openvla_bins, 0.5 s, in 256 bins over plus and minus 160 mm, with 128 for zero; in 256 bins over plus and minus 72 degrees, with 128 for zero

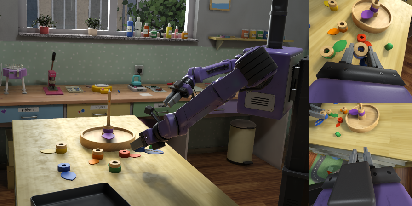R 63 1 1771, -65 65 -40, -65 -21 73, 20. L -55 151 1395, -59 39 71, 73 -12 67, 40. Camera 543, 6 -97 -23

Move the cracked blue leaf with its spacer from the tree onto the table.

128 128 128 128 128 128 54 135 166 123 128 130 129 97
